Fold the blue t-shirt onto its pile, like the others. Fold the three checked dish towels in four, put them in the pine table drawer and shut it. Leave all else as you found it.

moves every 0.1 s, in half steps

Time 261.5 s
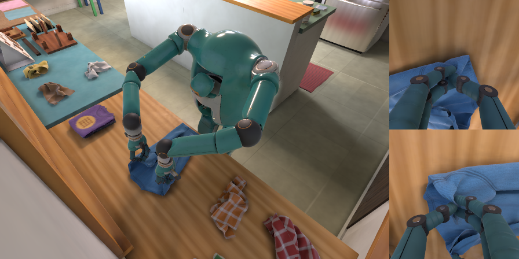C547 R433728412499600491566508574000t500497641i512508645m488507645e428663491 L466730382490600500428493431000t500499641i512495646m488501643e541646379

R521500475496500498500 L514502483504500505500
R521500473 L516502484504500505500
R523498469497500496500 L516502484505500503500
R521500470 L514500487505500503500
R518500476496500498500 L510502490504500505500
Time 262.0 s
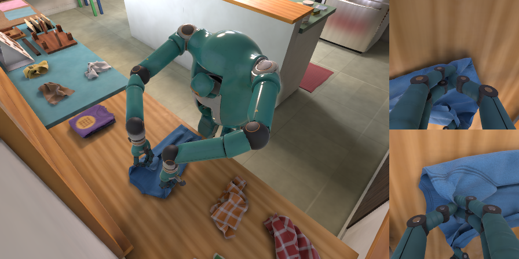C547 R439728404501599489567508574000t500497641i512508645m488507645e434663485 L470730378487599504428493431000t500499641i512495646m488501643e547646377

R516502479 L506502494
R511504483498500499500 L502500496502500501500
R510510485 Lm500514492
R508516486
R508522489
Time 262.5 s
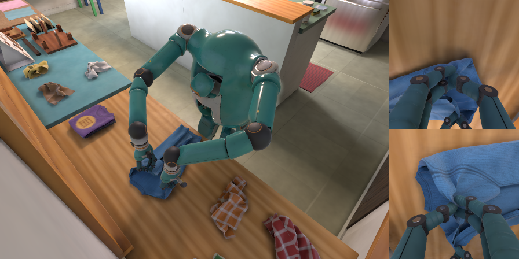C547 R442731399502599488567508574000t500497641i512508645m488507645e438664481 L471730377486599505428493431000t500499641i512495646m488501643e549647376

R504522493
R503520495
R499518497
R496516503
R492514507
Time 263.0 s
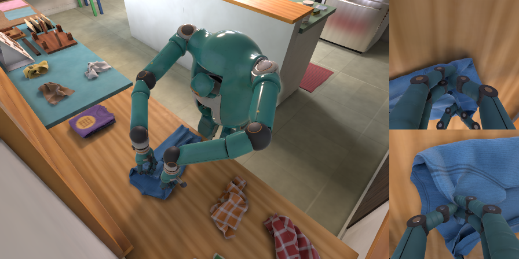C547 R441736399502599488567508574000t500497641i512508645m488507645e441666480 L471730377486599505428493431000t500499641i512495646m488501643e549647376

R487512511
R485512515
R485510515
R490506510
hold
